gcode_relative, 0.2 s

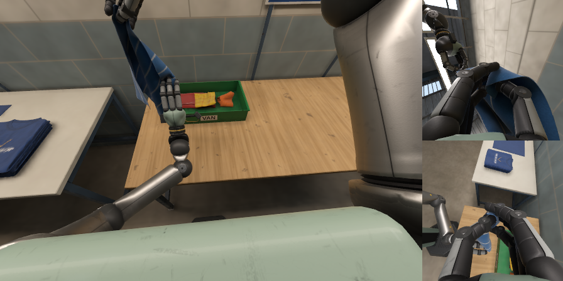R 573 167 553, 1 72 -69, 96 18 21, 0, tips 0 -1 143, 23 -5 144, 0 12 150, -23 -5 144. L 578 96 367, 66 3 75, 75 5 -66, 0, tips 0 3 143, 23 3 144, 0 -11 149, -23 1 144. Base. Head -5 55. Camera 127 -6 658, 57 -5 -82, -9 -100 0

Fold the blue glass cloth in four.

T2 G91 G1 X6.3 Y9.9 Z-4.4
